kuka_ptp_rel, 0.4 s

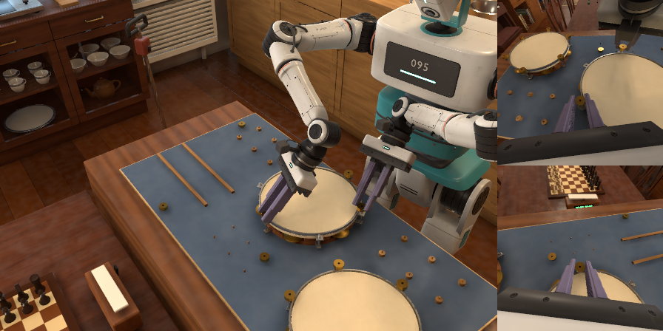R joints 104 12 -117 86 -109 76 -71, 602 -109 84, 49 -28 -83, -50 -87 0, 24. L joints 99 13 -111 132 -132 96 -52, 412 48 86, 68 5 -73, 7 -100 0, 22. Torso joints 386. Base. Camera 1224 536 953, -52 -58 -62, -72 69 -5

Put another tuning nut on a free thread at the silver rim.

R: PTP_REL {A1 -0.40, A2 -0.71, A3 0.14, A4 -1.55, A5 0.17, A6 -0.17, A7 -0.76}
R: GRIP(13.6)
L: PTP_REL {A1 -0.02, A2 0.05, A3 -0.04, A4 -0.03, A5 -0.05, A6 -0.07, A7 -0.04}
L: GRIP(14.0)
